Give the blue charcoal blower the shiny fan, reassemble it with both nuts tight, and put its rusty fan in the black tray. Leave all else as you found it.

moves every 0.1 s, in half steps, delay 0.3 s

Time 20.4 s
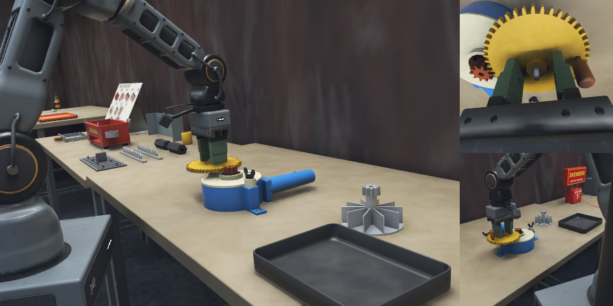C511 R487551481500600500449500586039e429458436

R500500500500500500500
hold
hold
hold
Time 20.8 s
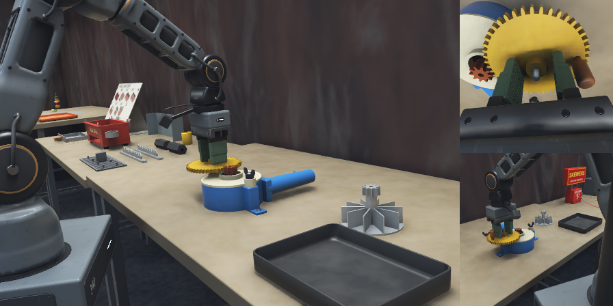C511 R487550481500600500450500587031e429458436

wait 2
R500484500
R500466500
R500446500500502500500
R496438500500504500500
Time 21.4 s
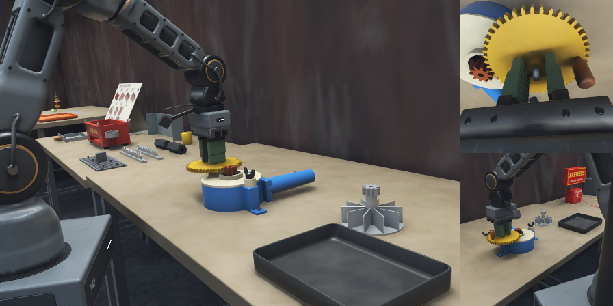C511 R487550481500600500450500586024e428457436

R478450499500514500500
R458470495500524500500
R438490491500532500500
R426502490500536500500
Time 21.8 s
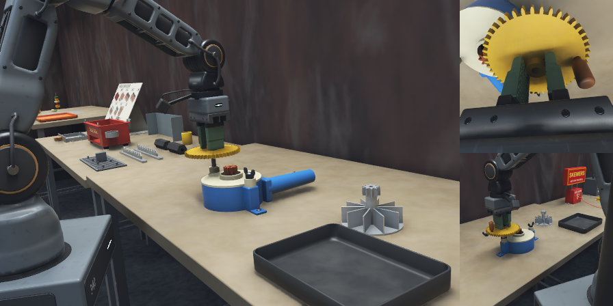C511 R486539481500600500452500588024e424455433

R424518492500536500500
R432534494500538500500
R444550493500538502500
R458562495502538502500
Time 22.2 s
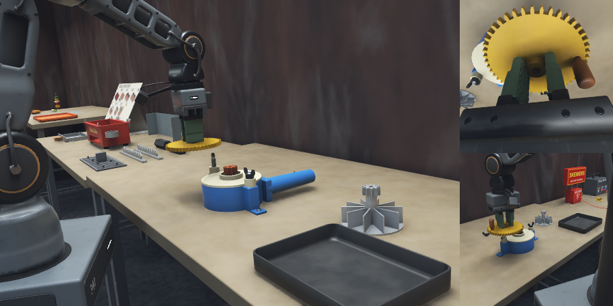C511 R472538480500600500474500597024e415453427

R470572497502538500500
R480576498500536500500
R490572500500532500500
R496564500500528500500
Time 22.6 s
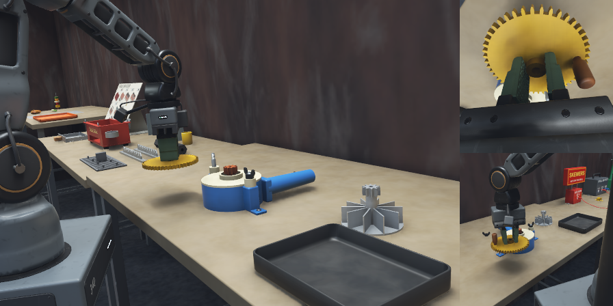C511 R461550479500600500502500600024e414453428

R498546498500518500500
R500528500
hold
R500504500
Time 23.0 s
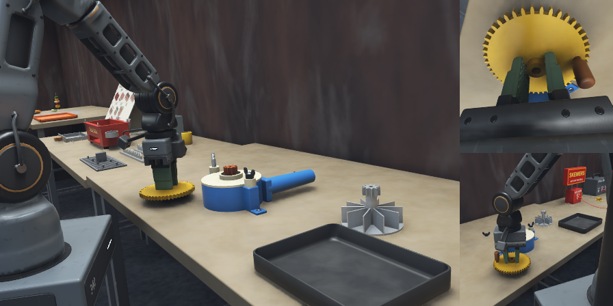C511 R459565479500600500525500597024e420455435

R500504498
hold
R500506498500500500514
R500504498
hold
R502502500
